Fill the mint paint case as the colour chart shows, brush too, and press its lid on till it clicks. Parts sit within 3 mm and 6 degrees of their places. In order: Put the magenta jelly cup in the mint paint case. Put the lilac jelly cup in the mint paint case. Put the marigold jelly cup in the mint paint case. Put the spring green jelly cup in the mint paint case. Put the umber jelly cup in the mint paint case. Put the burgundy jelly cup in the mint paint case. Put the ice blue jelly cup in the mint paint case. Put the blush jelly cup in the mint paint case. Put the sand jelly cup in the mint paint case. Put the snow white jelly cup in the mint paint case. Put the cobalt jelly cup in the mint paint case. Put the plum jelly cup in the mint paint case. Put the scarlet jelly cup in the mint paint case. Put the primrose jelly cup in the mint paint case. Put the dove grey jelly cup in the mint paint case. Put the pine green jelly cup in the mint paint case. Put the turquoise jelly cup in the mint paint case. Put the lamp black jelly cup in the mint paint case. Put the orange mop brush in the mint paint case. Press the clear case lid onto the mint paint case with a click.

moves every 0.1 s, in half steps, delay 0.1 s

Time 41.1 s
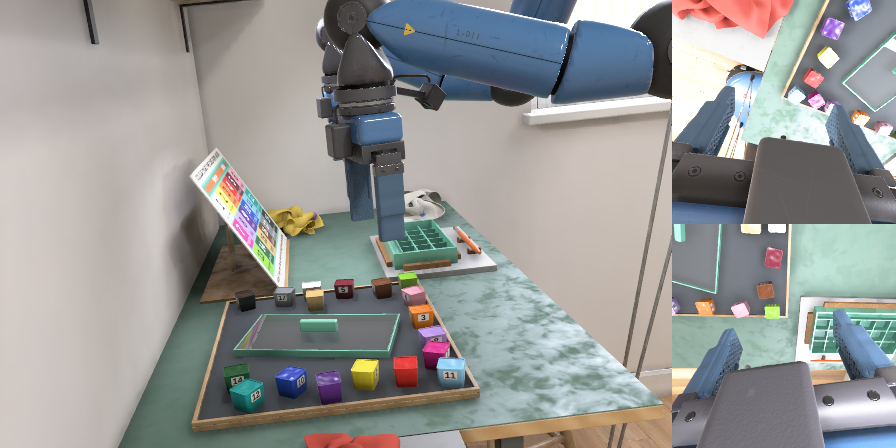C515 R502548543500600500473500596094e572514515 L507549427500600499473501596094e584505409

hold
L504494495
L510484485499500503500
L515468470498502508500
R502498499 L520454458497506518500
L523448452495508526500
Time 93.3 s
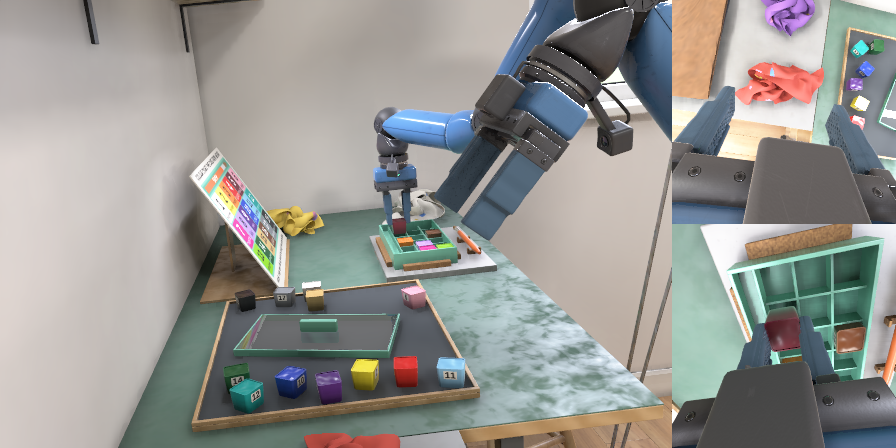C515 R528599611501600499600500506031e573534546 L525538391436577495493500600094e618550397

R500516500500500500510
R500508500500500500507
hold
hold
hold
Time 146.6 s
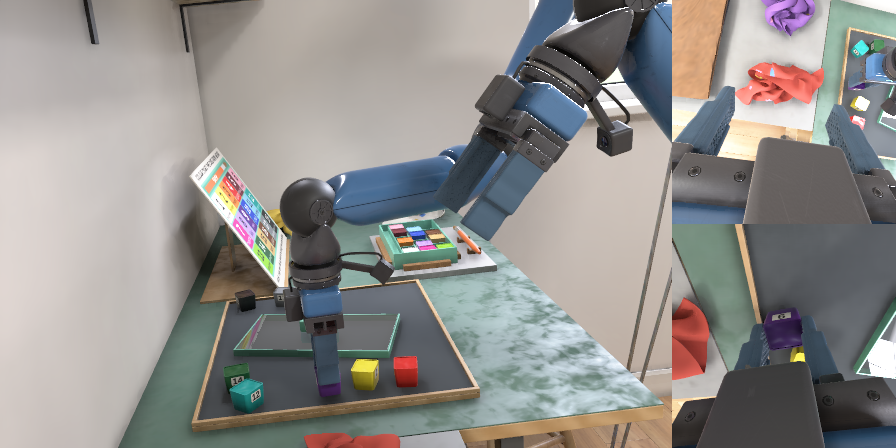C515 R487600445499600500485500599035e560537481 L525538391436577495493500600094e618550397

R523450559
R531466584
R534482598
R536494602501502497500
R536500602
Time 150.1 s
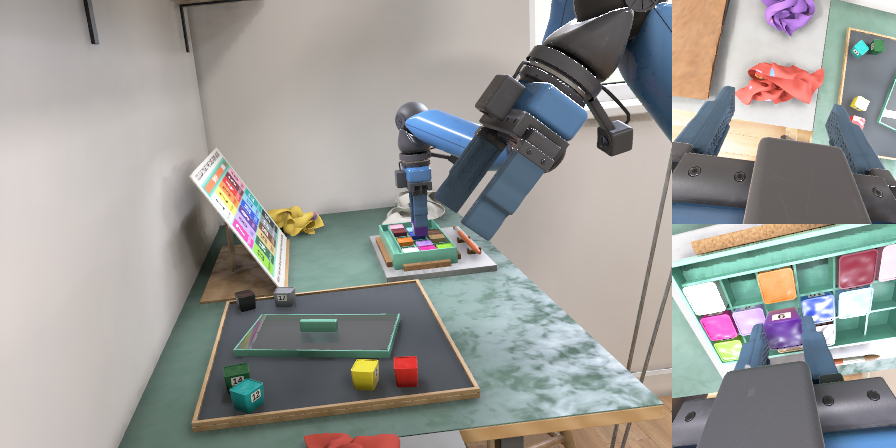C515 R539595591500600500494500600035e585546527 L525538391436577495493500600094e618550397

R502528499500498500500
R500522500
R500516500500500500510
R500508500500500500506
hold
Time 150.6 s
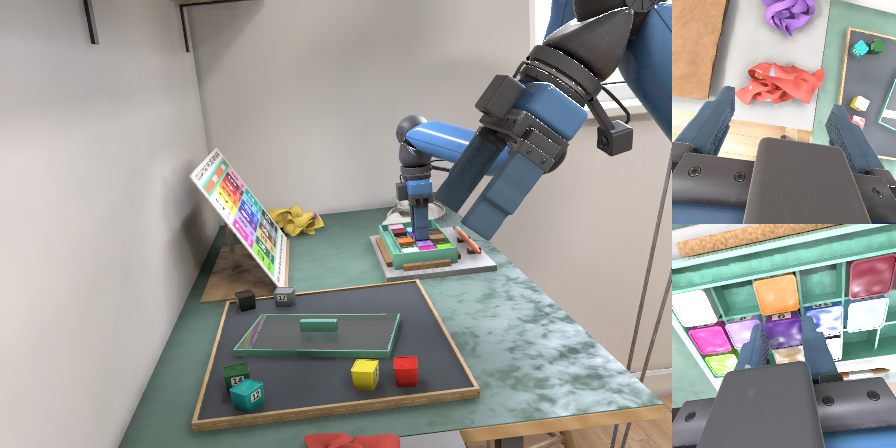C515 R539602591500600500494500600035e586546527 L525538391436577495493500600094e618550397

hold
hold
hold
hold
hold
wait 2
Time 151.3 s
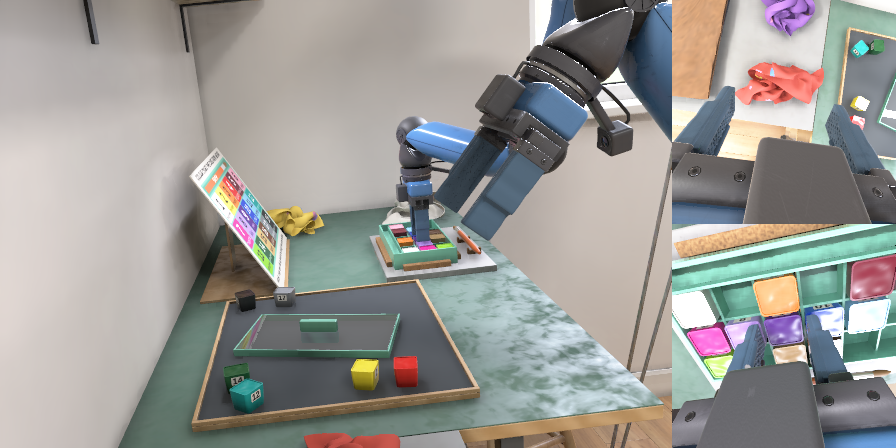C515 R539602591500600500493500600041e586546527 L525538391436577495493500600094e618550397

hold
hold
R499480498
R499462491
R495456464
R489460434500502500507
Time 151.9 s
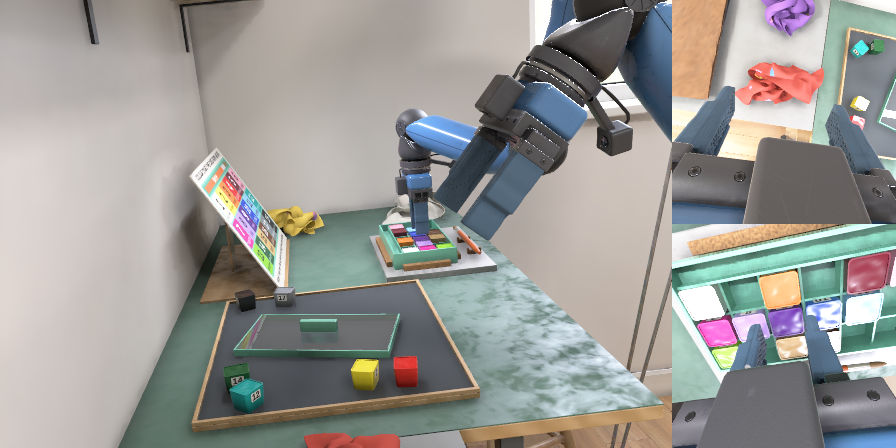C515 R538595588500600500493500600041e586547525 L525538391436577495493500600094e618550397

R484474410
R481488395499504498500
R479496389
R479500389498504501500
R482502390498504501500
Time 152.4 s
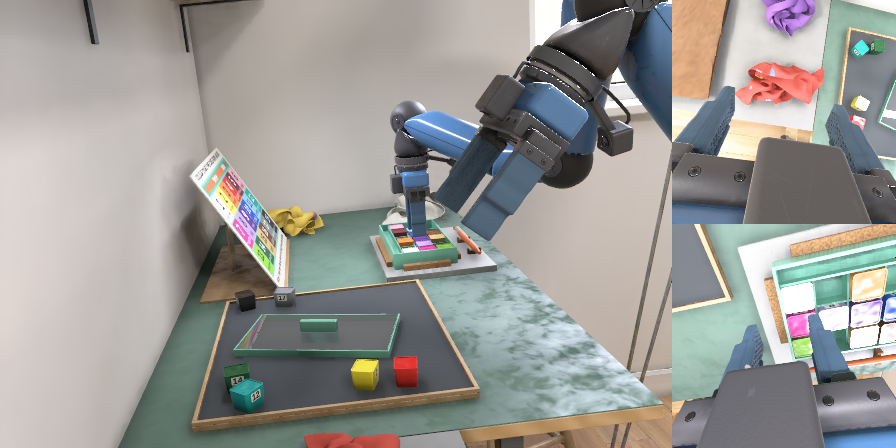C515 R533591560500600501497499600048e593550510 L525538391436577495493500600094e618550397

R482502390498504501500
R479502389498504501500
R479502389500504500500
R481500388497504499500
R479500389497504499500
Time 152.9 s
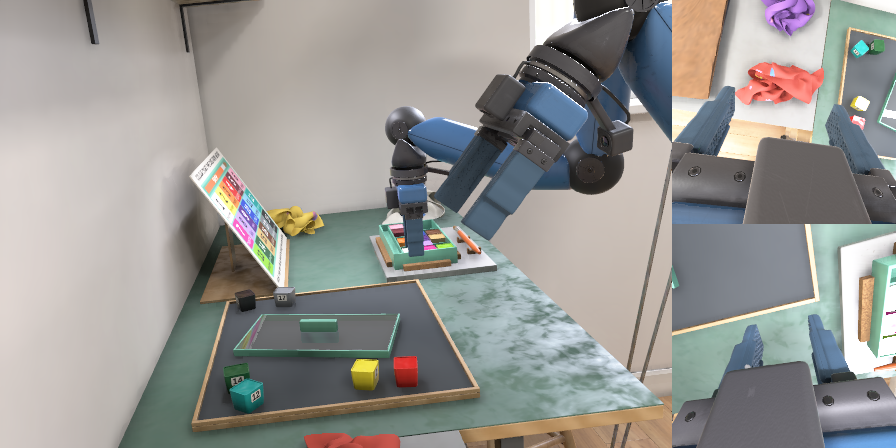C515 R528591530500600501501499600048e601551503 L525538391436577495493500600094e618550397

R479502389498504501500
R479502389498504501500
R479500389498504501500
R478500388498504501500
R478500388498504501500
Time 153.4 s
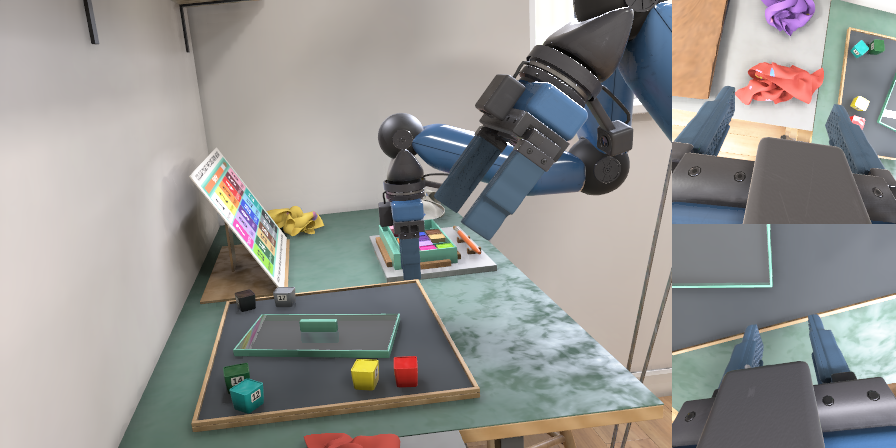C515 R523591499500600501504499600048e600551502 L525538391436577495493500600094e618550397

R479500389497504499500
R479500389497504499500
R481500388498504501500
R480500387
R479504389498502501500
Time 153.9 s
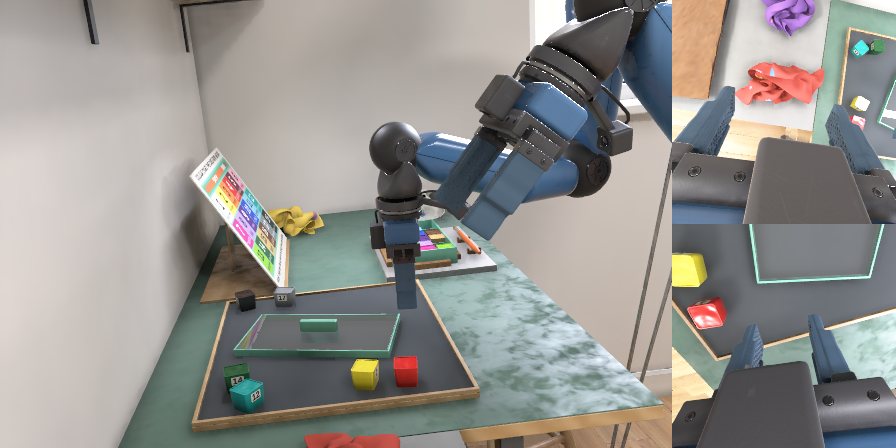C515 R517591469500600501508499600048e590550497 L525538391436577495493500600094e618550397

R481514400497504499500
R484522417
R488528444
R496528473
R499518491
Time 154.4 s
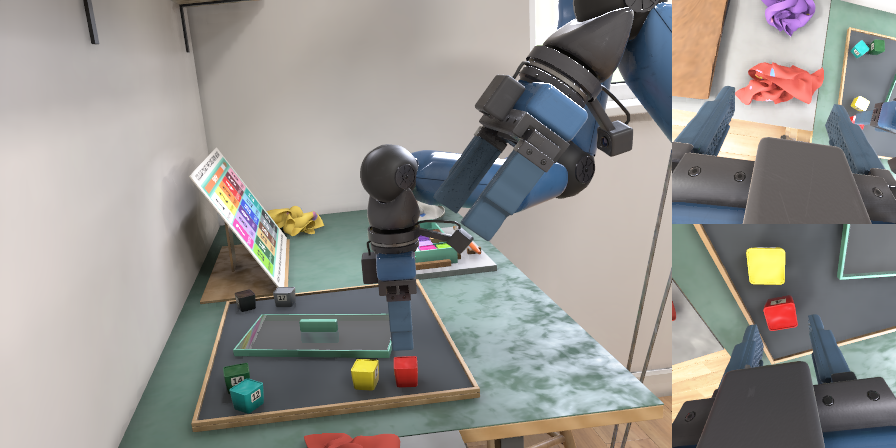C515 R514597450501600500510500600048e582548490 L525538390436577495493500600094e618550397

hold
hold
hold
R501510502
R501520502
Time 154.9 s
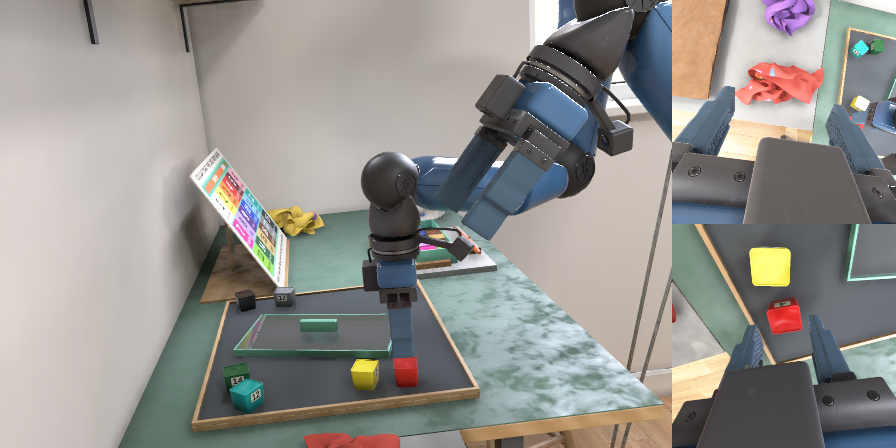C515 R514599450500600500509500600048e583548490 L525538391436577495493500600094e618550397

R503526501
R503528501
R501524502
R500514500
R500506500
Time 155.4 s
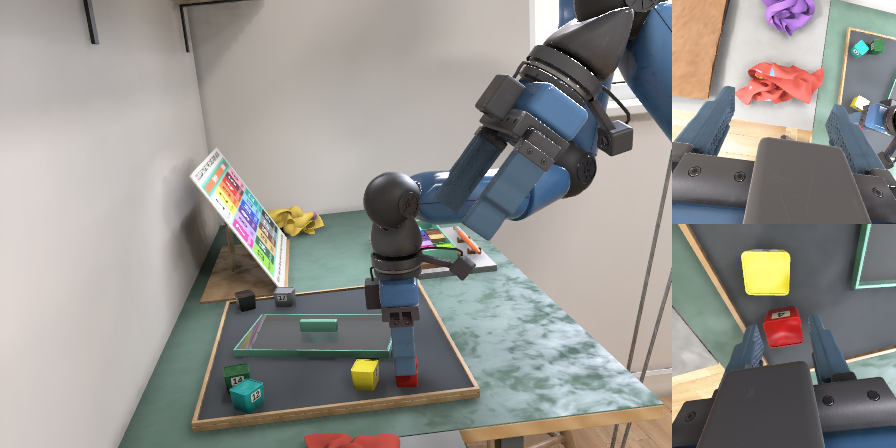C515 R514605450500600500509500600048e583548490 L525538391436577495493500600094e618550397

R500502500
hold
R500500500500500500483
hold
hold
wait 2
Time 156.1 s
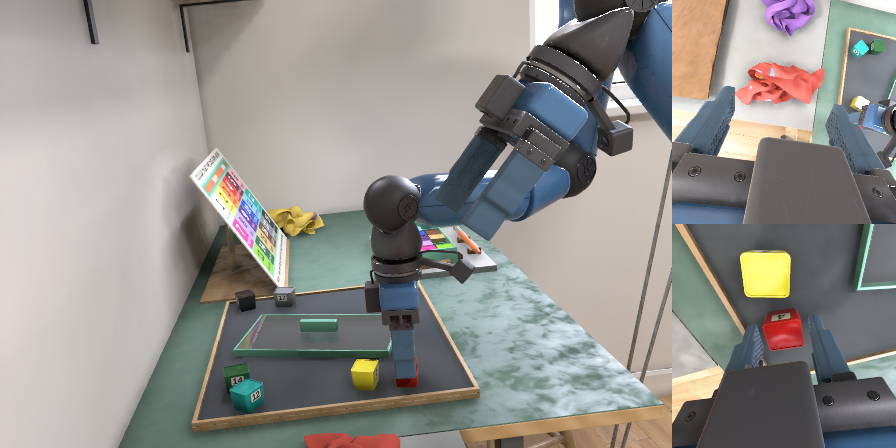C515 R514606450500600500509500600036e583548490 L525538391436577495493500600094e618550397

hold
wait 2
R500480500500500500490
R502458503
R504444519
R504440539
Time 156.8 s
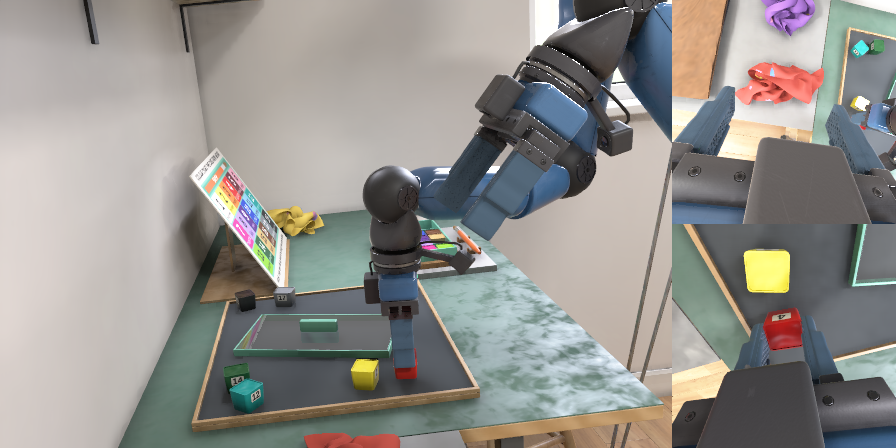C515 R514600451500600500509500600035e584549491 L525538391436577495493500600094e618550397

R507450568500498500500
R510468596
R512486609502498499500
R512496611502496499500
R512500611503496501500
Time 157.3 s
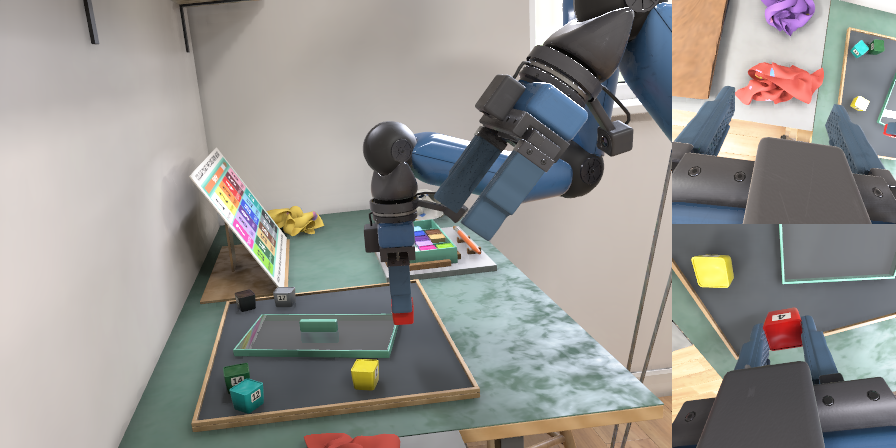C515 R517590474500600499508501600035e591551498 L525538391436577495493500600094e618550397

R512500611503496501500
R512500611502496499500
R512500611502496499500
R512500611
R512502611503496501500
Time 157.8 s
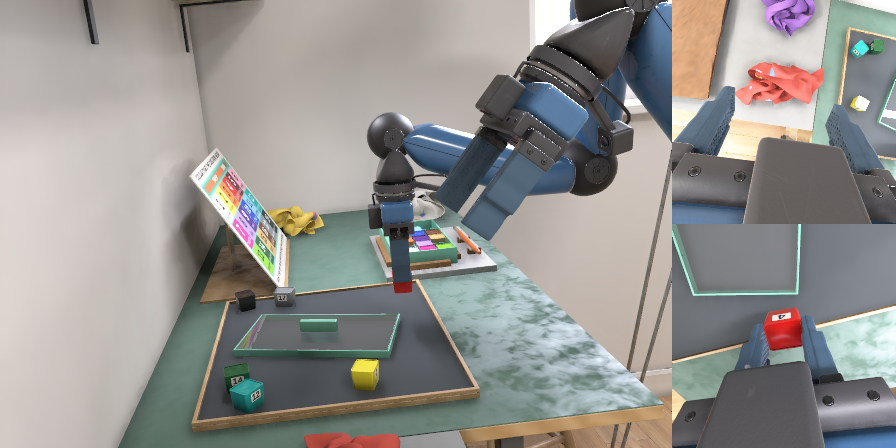C515 R520590504500600499504501600035e597551502 L525538391436577495493500600094e618550397

R512502611
R512500611502496499500
R512500611502496499500
R510500612502496499500
R510500612502496499500
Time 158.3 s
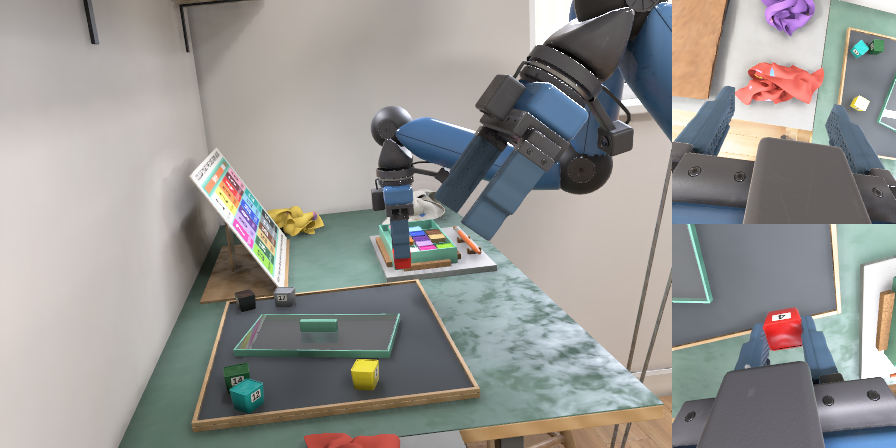C515 R523590535500600499500501600035e594551506 L525538391436577495493500600094e618550397

R510500612
R513500613503496501500
R513500613
R512500611502496499500
R510500612502496499500
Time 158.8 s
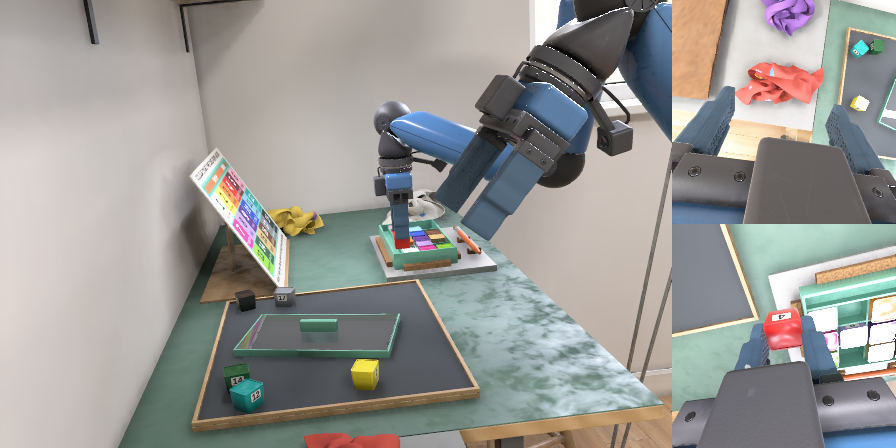C515 R526590565500600499497501600035e585548518 L525538391436577495493500600094e618550397

R510500612502496499500
R512500611
R509502603
R509506590501498502500
R508512560
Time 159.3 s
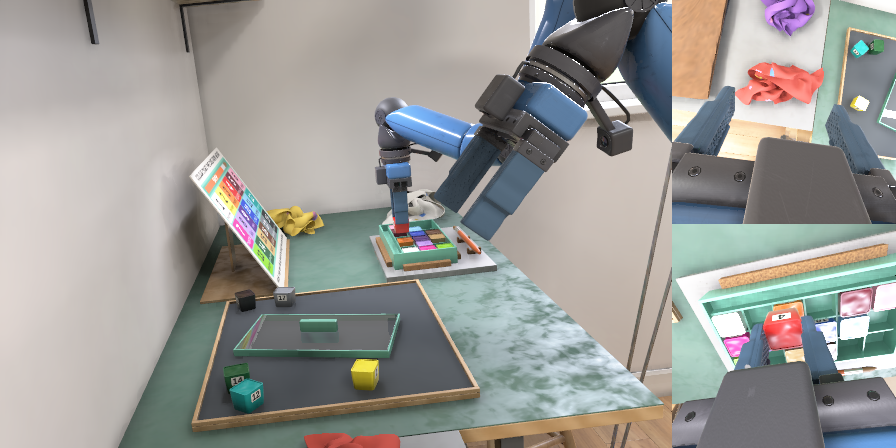C515 R528591594500600499495501600035e578541535 L525538391436577495493500600094e618550397

R503518533
R501512513
hold
R500500500
hold
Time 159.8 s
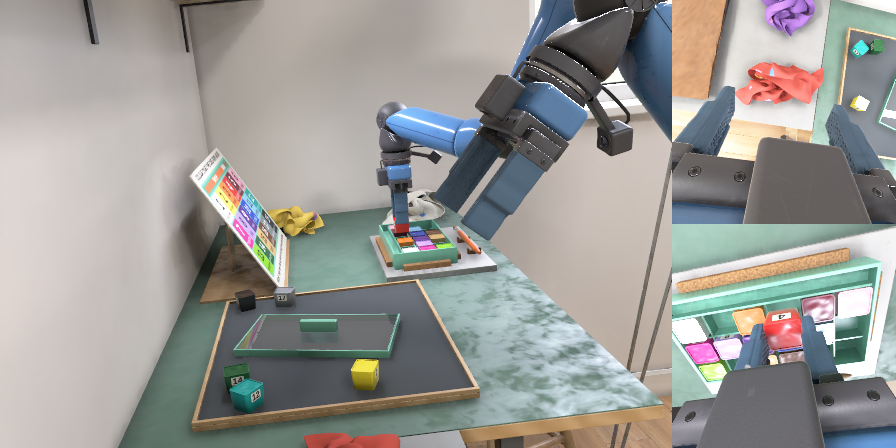C515 R529594601500600500494500600035e577540537 L525538391436577495493500600094e618550397

R500502500
R500510500501500497500
R501520497
R499526498
R500528500
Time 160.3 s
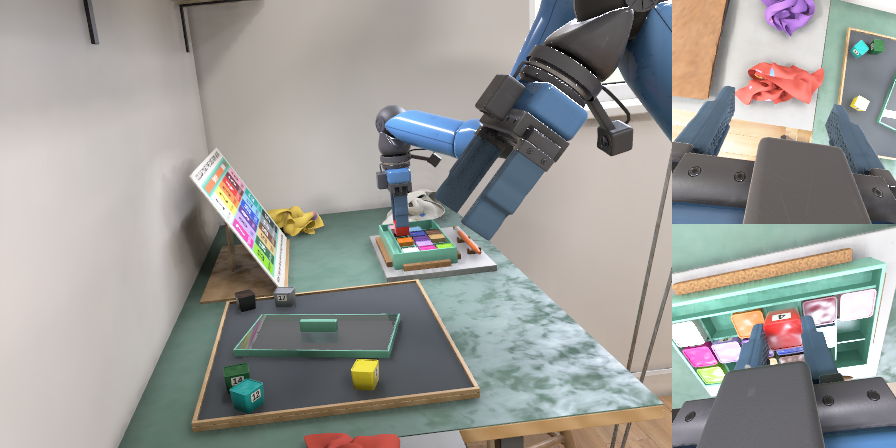C515 R529597601501600500494500600035e577540537 L525538391436577495493500600094e618550397

R501522502
R502516499500500500510
R500508500500500500506
hold
hold
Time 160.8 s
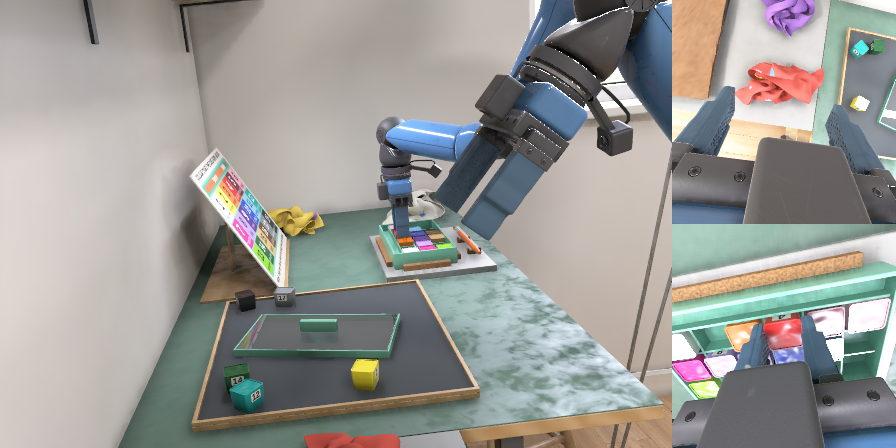C515 R529602601501600500494500600035e577540537 L525538391436577495493500600094e618550397

hold
hold
hold
hold
R501482497
R499462491
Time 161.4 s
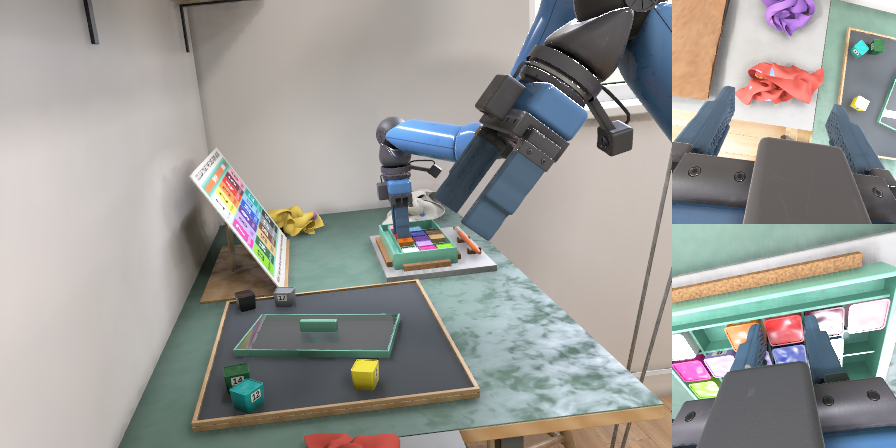C515 R529601601501600500494500600041e577540537 L525538391436577495493500600094e618550397

R493456467500502500500
R487460438500502500507
R484472412500504500500
R480486398500506500500
R479496392498506501500
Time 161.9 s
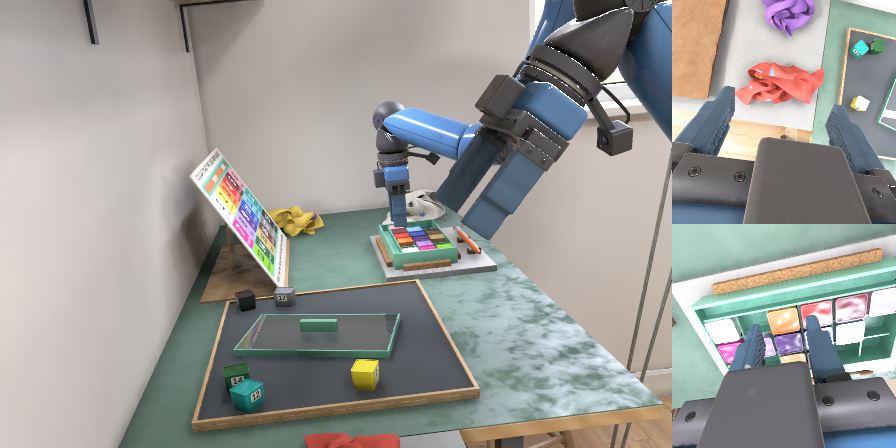C515 R526591585501600501497499600048e580545526 L525538391436577495493500600094e618550397

R479500392498508501500
R479502392500508500500
R479502392497508499500
R478502390497508499500
R478500390498508501500
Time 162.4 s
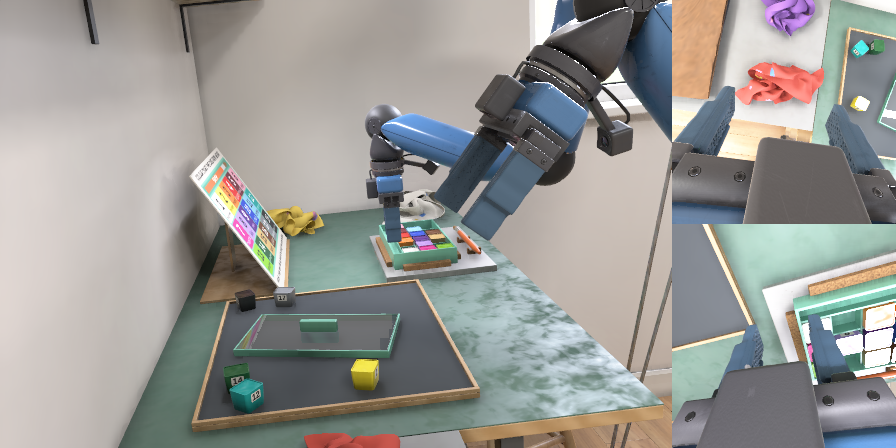C515 R520591556501600500504500600048e586549512 L525538391436577495493500600094e618550397

R479500392498508501500
R479500392498508501500
R479500392498508501500
R479500392498508501500
R478502390498508501500
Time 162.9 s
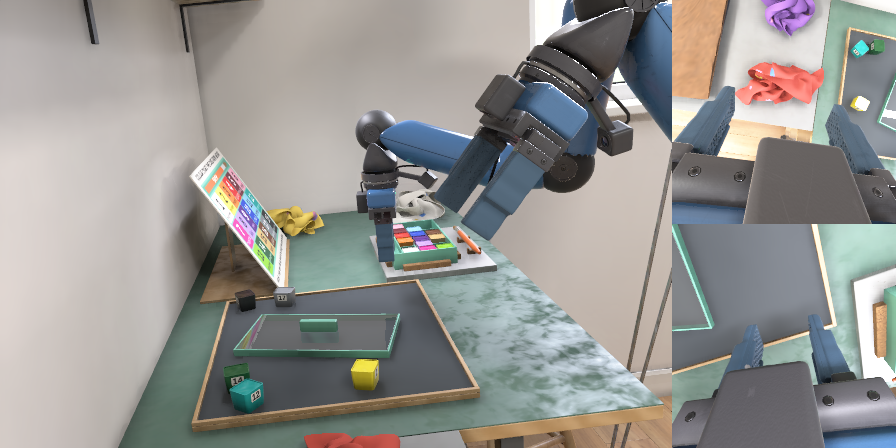C515 R514591526500600500512499599048e590550505 L525538391436577495493500600094e618550397

R476500391498508501500
R476500391498508501500
R478500390497508499500
R478500390497508499500
R478500390498510501500
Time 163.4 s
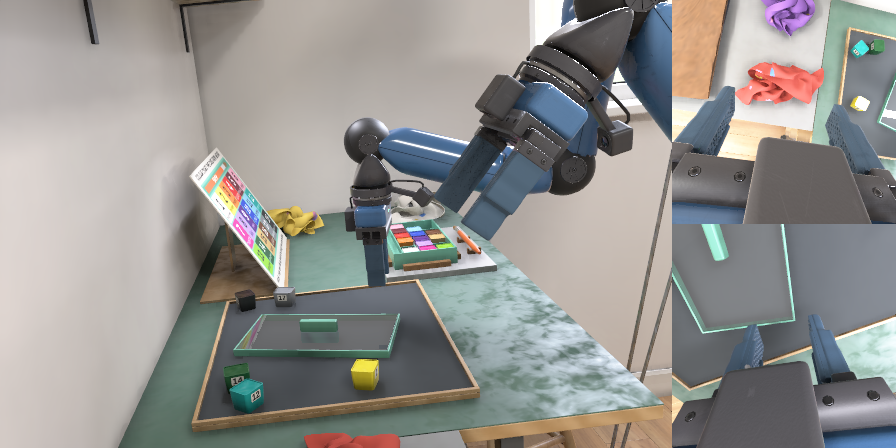C515 R509591496501600500519500598048e585550500 L525538391436577495493500600094e618550397

R478500390498508501500
R478500390498508501500
R478500390498508501500
R477502393500506500500
R479512404500504500500
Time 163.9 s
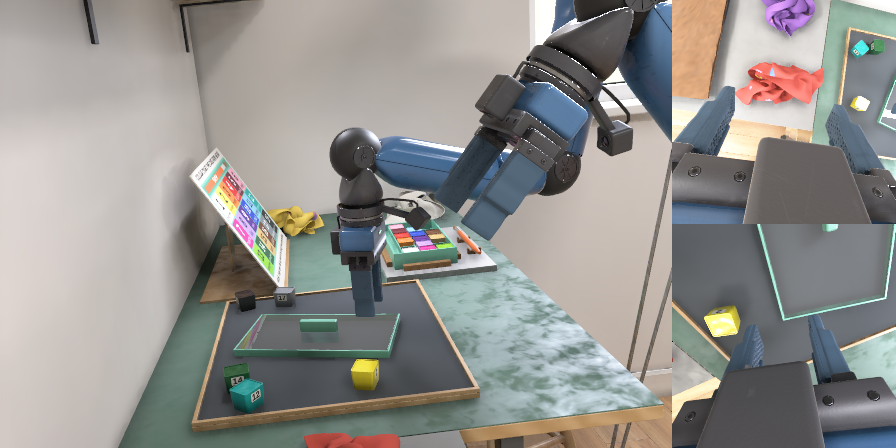C515 R503592466500600501527499596048e576546491 L525538391436577495493500600094e618550397

R482524418498504501500
R490528448
R495528475
R498516492
hold
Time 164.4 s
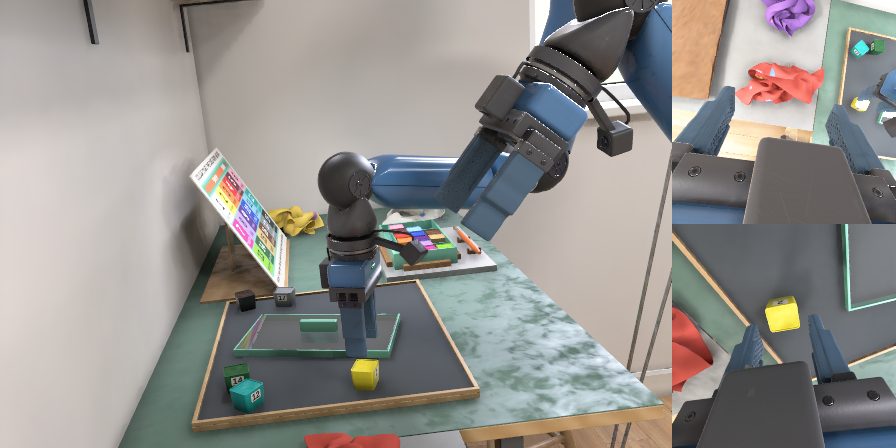C515 R500598450500600501529499596048e571544486 L525538391436577495493500600094e618550397

hold
R500500500
R500502500
R501510502
R502518503
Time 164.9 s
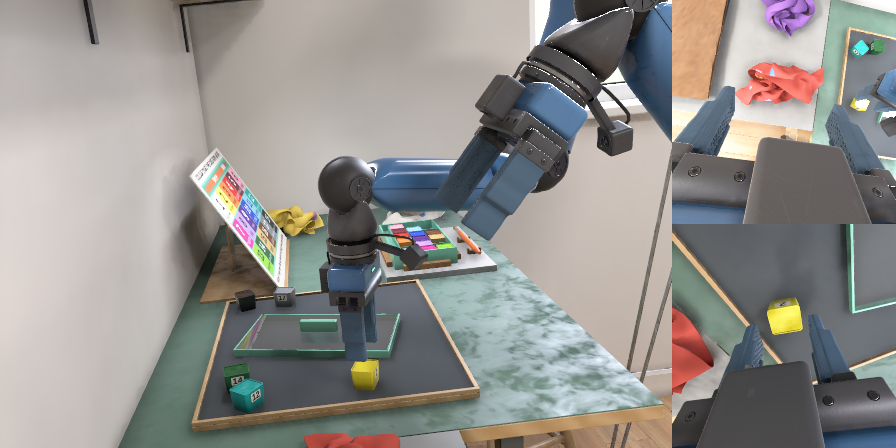C515 R500599450500600500529500596048e571544486 L525538391436577495493500600094e618550397

R501526502
R500528500
R500522500
R502514499
R502508499
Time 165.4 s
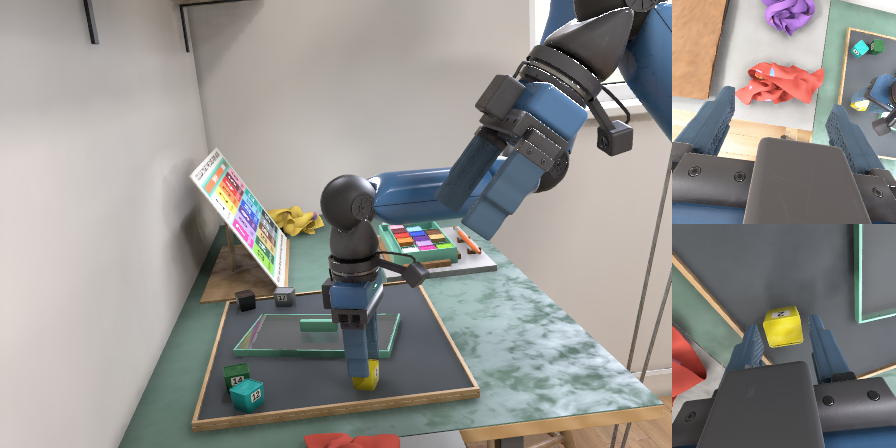C515 R500605451500600500529500596048e572544486 L525538391436577495493500600094e618550397

hold
hold
R500498500500500500483
hold
hold
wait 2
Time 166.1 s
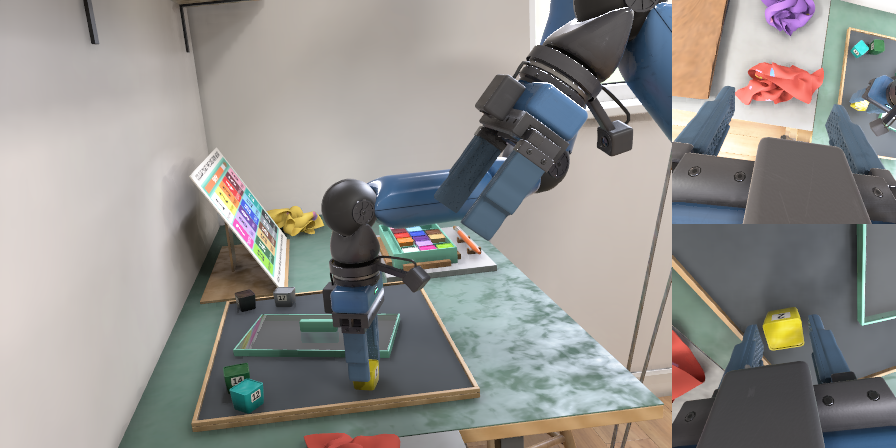C515 R500606450500600500529500596036e572544486 L525538391436577495493500600094e618550397

hold
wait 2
R500482500500500500490
R500462504
R505446516
R509440534500498500500
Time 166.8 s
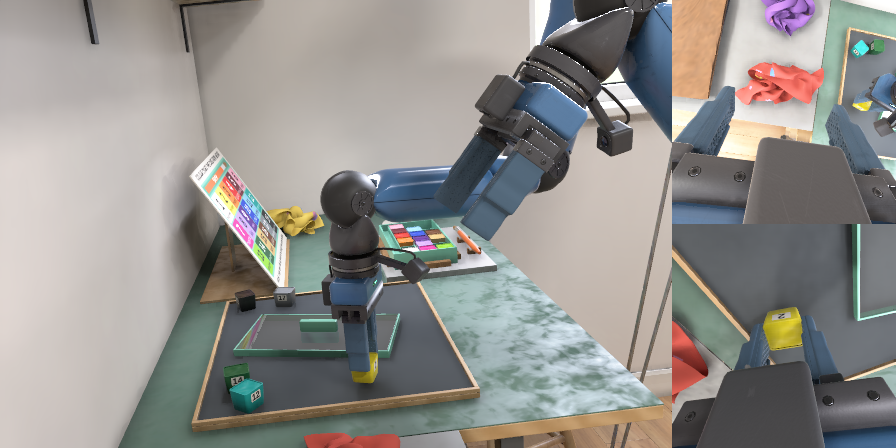C515 R500600451500600500529500596035e572545487 L525538391436577495493500600094e618550397

R516450563499496498500
R522468589499494498500
R525484601502492499500
R524494604502492499500
R525498606502492499500
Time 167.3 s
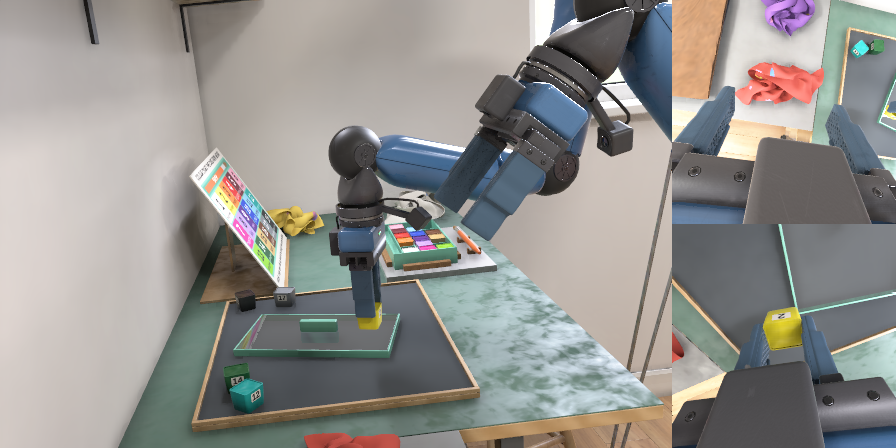C515 R505590472500600499524501597035e581548496 L525538391436577495493500600094e618550397

R527500605502490499500
R527502605502490499500
R525502606503492501500
R525500606503492501500
R525500606500490500500
